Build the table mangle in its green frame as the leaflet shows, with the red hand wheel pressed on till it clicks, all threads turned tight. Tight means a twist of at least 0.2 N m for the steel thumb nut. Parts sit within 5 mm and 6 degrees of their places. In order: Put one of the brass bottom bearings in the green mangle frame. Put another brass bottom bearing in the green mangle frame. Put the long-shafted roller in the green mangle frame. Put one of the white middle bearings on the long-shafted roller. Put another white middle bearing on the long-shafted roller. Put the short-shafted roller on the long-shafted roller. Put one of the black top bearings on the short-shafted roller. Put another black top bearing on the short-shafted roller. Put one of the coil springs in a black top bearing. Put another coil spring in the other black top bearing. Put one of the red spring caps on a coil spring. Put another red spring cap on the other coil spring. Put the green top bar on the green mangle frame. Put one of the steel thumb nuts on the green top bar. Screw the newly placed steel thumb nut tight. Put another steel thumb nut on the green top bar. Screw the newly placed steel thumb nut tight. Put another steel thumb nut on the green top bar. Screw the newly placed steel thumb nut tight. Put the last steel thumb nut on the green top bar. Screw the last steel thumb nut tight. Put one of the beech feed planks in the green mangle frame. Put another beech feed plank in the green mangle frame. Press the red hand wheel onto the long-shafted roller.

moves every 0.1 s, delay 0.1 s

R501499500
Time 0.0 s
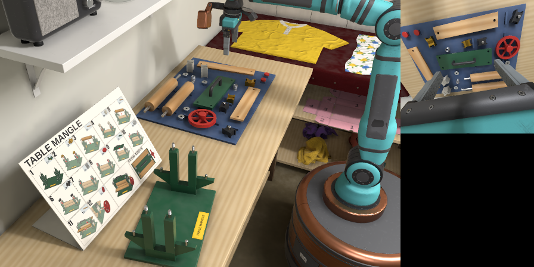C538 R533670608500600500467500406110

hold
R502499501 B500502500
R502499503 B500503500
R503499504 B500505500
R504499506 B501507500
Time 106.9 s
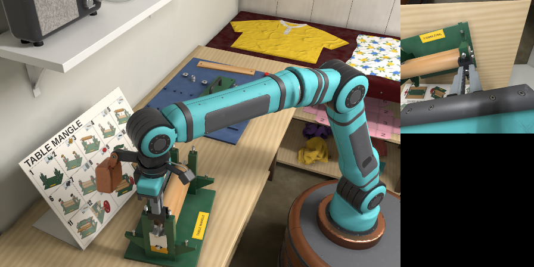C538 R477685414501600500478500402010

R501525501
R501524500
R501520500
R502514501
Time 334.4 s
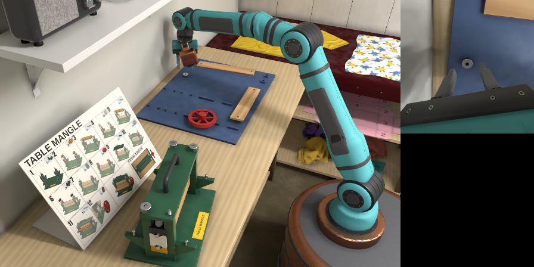C538 R487722660500600500600500502048

R501520498
R501515498
R500508499
R500503499
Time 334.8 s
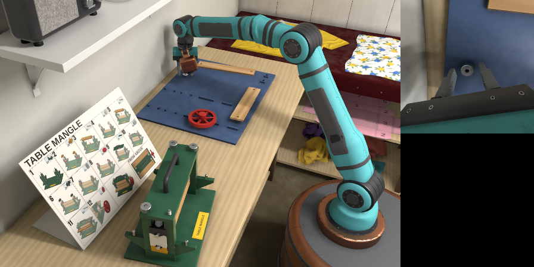C538 R487729659500600500600500502048

hold
R501498499500500500466
R501498499
hold
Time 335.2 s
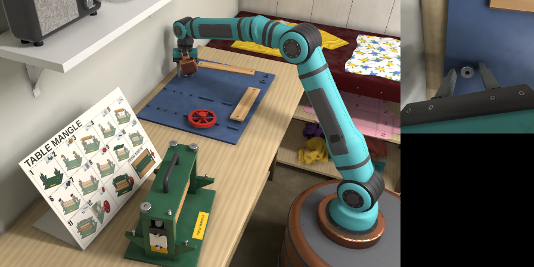C538 R487730660500600500600500502047

hold
hold
hold
R500489499
R500480498
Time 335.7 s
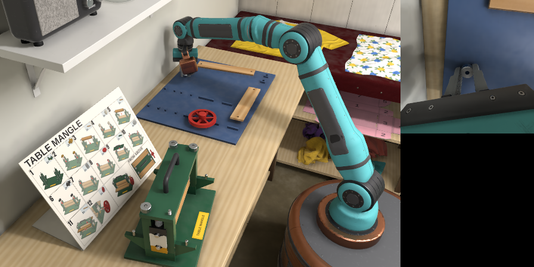C538 R487730660500600499600500502023

R500474492501499500500
R501474484501497500500
R500476469500495500500
R500475455500493500500
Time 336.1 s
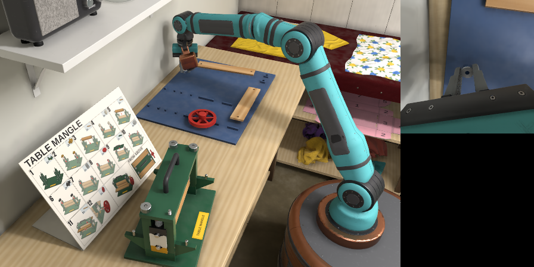C538 R487722656500600500600500504023

R499475443500491500500
R500475438500489500500
R500476436500489500500
R499478436499488500500
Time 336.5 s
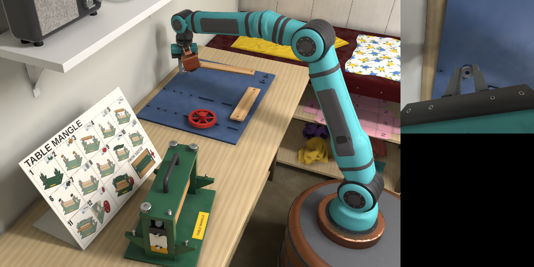C538 R487714637500600500599500515023

R499478435499488500500
R499479435499487500500
R500479435500487500500
R500480434500486500500
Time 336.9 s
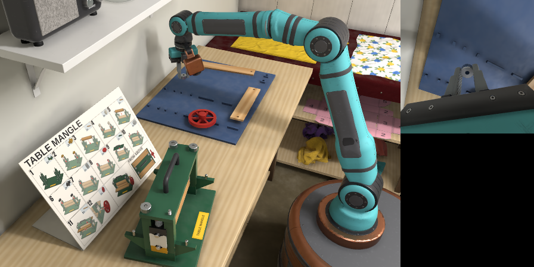C538 R487707614500600500595500530023

R500481434500486500500
R499481434499485500500
R500481435499485500500
R500481435499484500500
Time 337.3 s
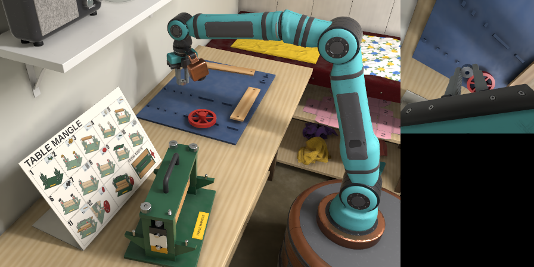C538 R486699588500600500587500548023

R500481435500484500500
R499482434500484500500
R499483434500484500500
R500483435499484500500
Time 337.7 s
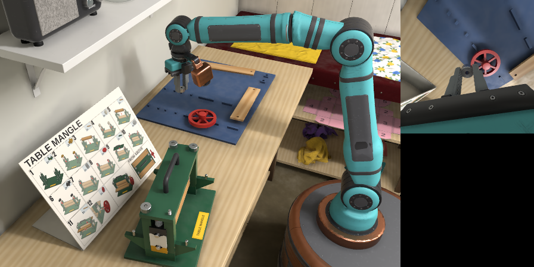C538 R486694568500600501578500563023

R500483435499484500500
R500483435499484500500
R500484435499483500500
R500484435499483500500
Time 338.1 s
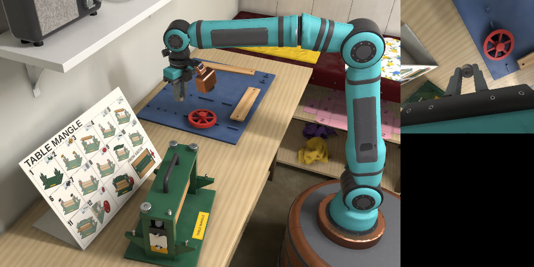C538 R486689544500600500564500577023

R500484435499483500500
R500484435500484500500
R500485435500484500500
R500485434499484500500
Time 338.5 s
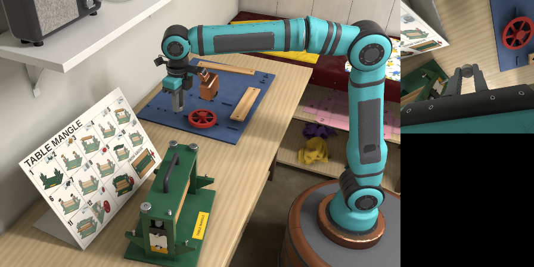C538 R486683521500600500546499589023

R500485434499483500500
R499486435499484500500
R500486435499484500500
R500487435499485500500
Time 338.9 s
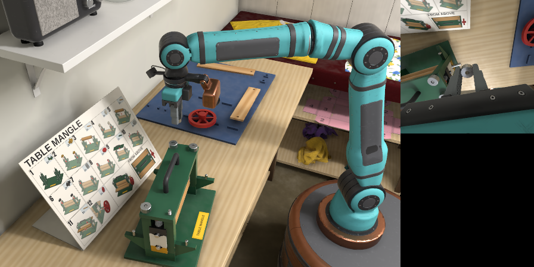C538 R485678495501600500525499597023

R500486435499484501500
R500487435500485501500
R500488435499485500500
R500489434499486500500
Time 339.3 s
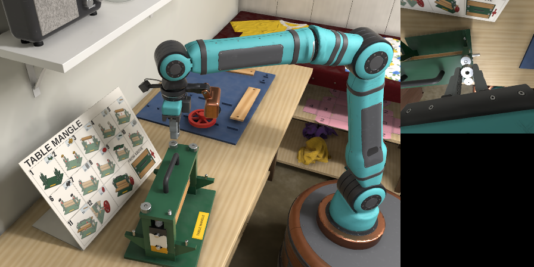C538 R485674474500600501509499600023

R500489435499486500500
R500490434500487500500
R500491434500487500500
R500493434499488500500
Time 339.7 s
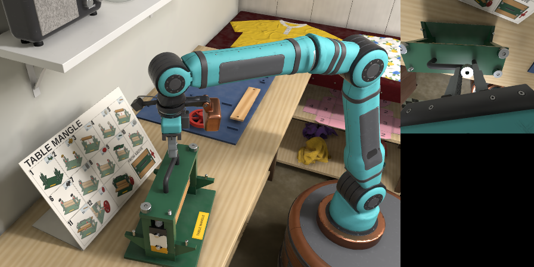C538 R485671450500600501492499600023

R500494434499488500500
R500497435499489500500
R500501438499490500500
R501507444499491500500
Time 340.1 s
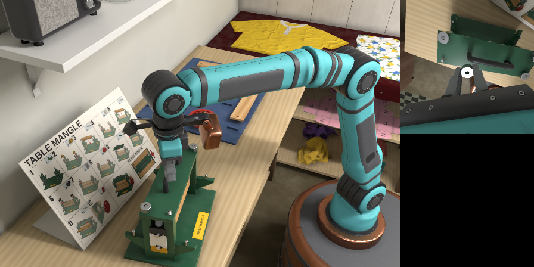C538 R484670426501600500477500597023

R501511459499493500500
R501514474
R501509490500498501500
R502504497
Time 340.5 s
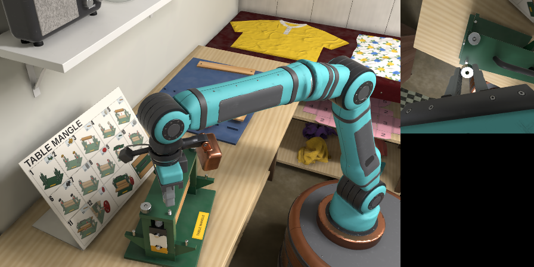C538 R484675412501600500470500595023

hold
hold
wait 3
R501498502
hold
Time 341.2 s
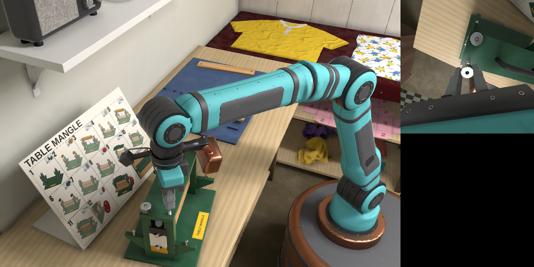C538 R484675412500600500469500595023

R501498502
hold
R502498501
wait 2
R502505501
R502512501
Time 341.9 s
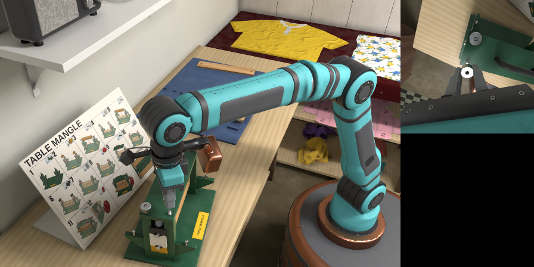C538 R484675412500600500469500595023

R502516501
R502515501
R501511501
R501508501
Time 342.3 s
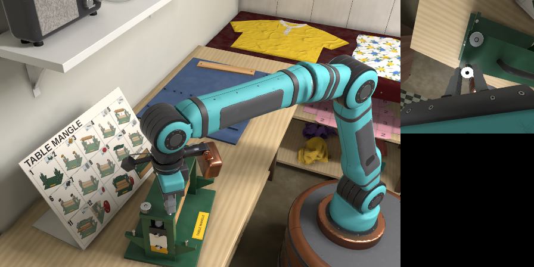C538 R485680412500600500469500595023

R501506500
R502506501
hold
R502500501
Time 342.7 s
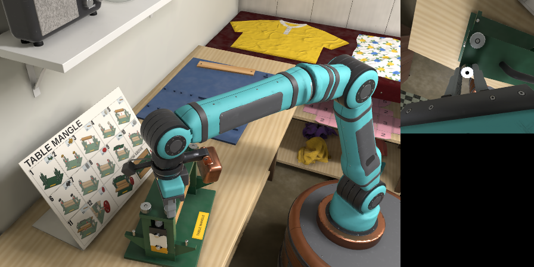C538 R485684412500600500469500595023

R502500501
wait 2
R502500501500514499500
R502500501500529499500
R502500501500548500500
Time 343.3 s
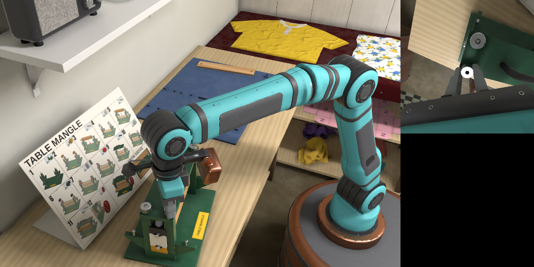C538 R485684412500600500477500597023

R502500501499558500500
R502500501499565500500
R502500501499566500500
R502500502500567500500
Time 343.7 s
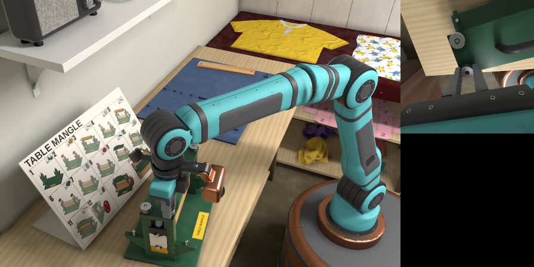C538 R485684412500600500536500593023

R502500501500567500500
R502500501500567500500
R502500501500567500500
R502500501500567500500
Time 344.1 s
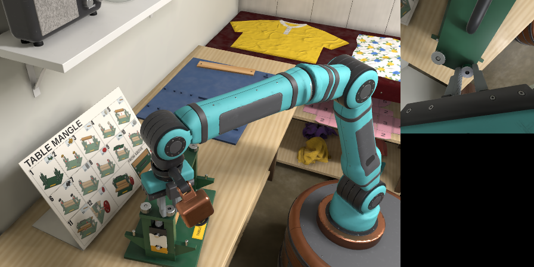C538 R485684412500600500593500537023

R502500501500567500500
R502500501500567501500
R502500501500567501500
R502500501500567500500
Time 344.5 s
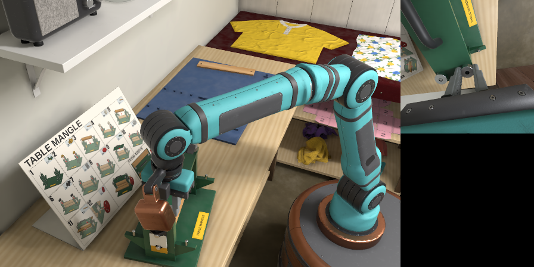C538 R485684412500600500585500448023

R502500501500567500500
R502500501500567500500
R502500501500567500500
R502500501500567500500
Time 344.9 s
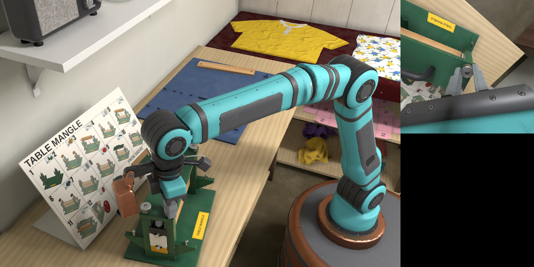C538 R485684412500600500530500405023

R502500501501567500500
R502500501501567500500
R502500501500567500500
R502500501500567500500
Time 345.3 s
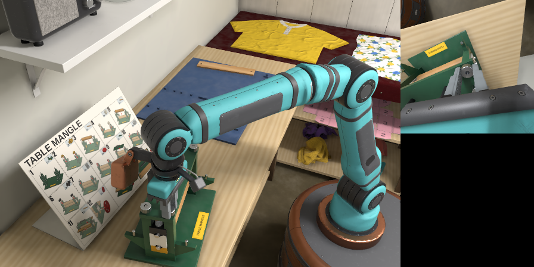C538 R485684412500600500451500413023

R502500501500567500500
R502500501500567500500
R502500501500567499500
R502500501500567499500
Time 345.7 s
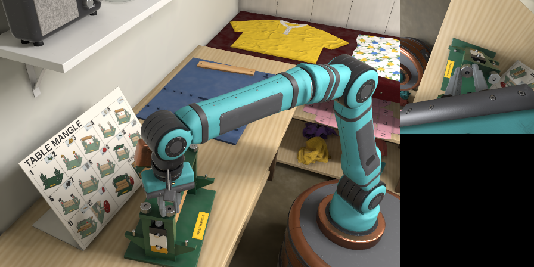C538 R485684412500600500403500477023

R502500501500566499500
R502500501500558499500
R502500501500545499500
R502500501500516499500
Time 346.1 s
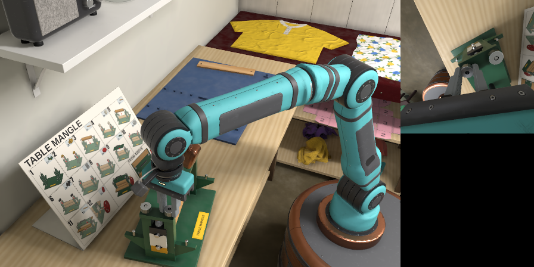C538 R485684412500600500415500553023

R502500501500486500510
R502500501500458500500
R502499501500442500500
R502498500500435499500
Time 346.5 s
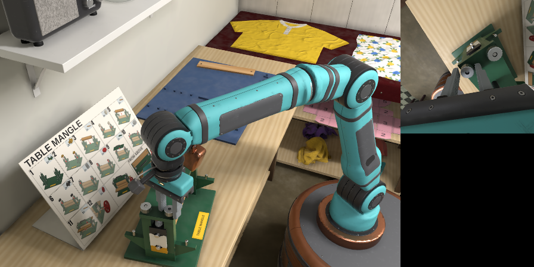C538 R485685412500600500414500551033

R501498500500434500500
R501498500500434500500
R502498501500433500500
R502498501500433500500
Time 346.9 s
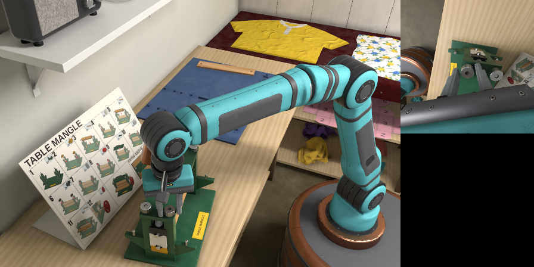C538 R485684412500600500404501473033

R502499501500433500500
R501499501499434501500
R501498501499434501500
R501498501499434500500
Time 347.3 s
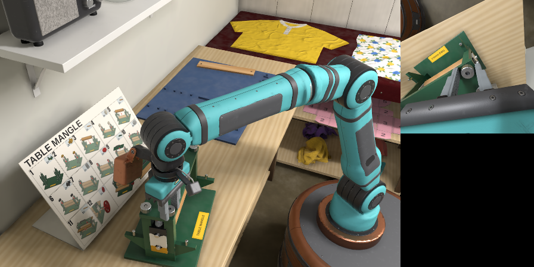C538 R485685412500600501455501411033

R502498501500433500500
R502499501500433500500
R501498501500433500500
R501498501499434500500
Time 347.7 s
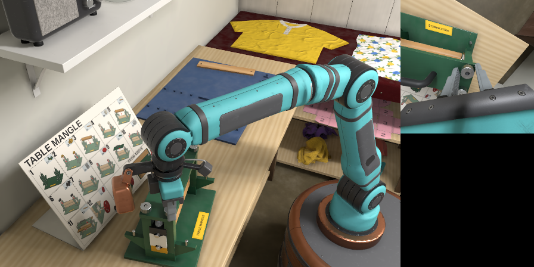C538 R485685412500600501535500406033

R501498501499434500500
R501498501499434500500
R501498501500433500500
R501498500500433500500
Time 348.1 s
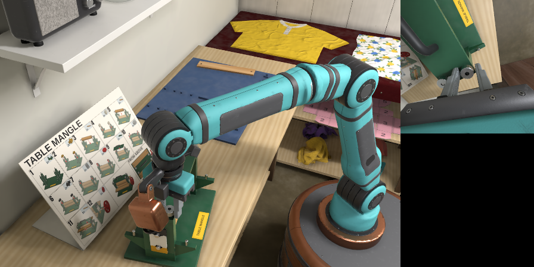C538 R485684413500600500592500462033

R501499500500433500500
R501498501500434500500
R501498501500434500500
R501498501500434500500
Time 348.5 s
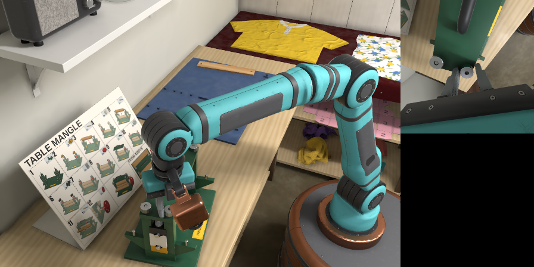C538 R485684412500600500591500542033

R501498500500433500500
R501499500500433500500
R501498500500435500500
R501499500500443500500
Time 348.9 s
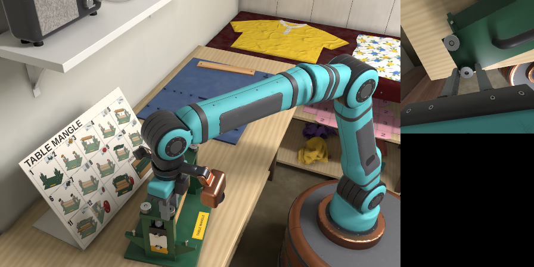C538 R485684412500600499520501598033

R501498500500454500500
R501499501501471500500
hold
hold
